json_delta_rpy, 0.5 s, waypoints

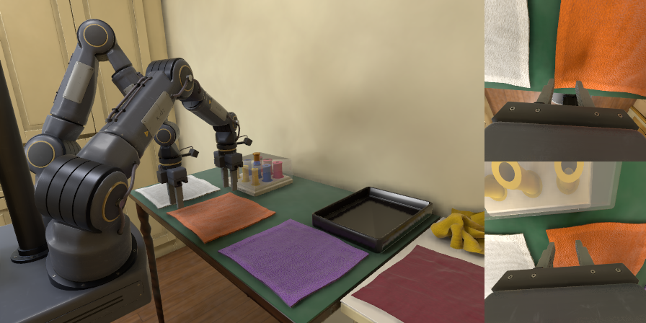R 549 82 52, -1 0 -100, 0 -100 0, 40. L 351 103 45, 0 0 -100, 0 -100 0, 41. Base. Camera -9 -745 412, 58 77 -27, 79 -61 -7

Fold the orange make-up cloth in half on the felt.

{"right": {"position": {"x": 0.6, "y": 13.8, "z": -35.1}, "rotation": {"roll": 0.1, "pitch": -0.1, "yaw": 0.1}}, "left": {"position": {"x": -0.5, "y": -1.4, "z": -25.4}, "rotation": {"roll": 0.0, "pitch": -0.1, "yaw": 0.0}}}
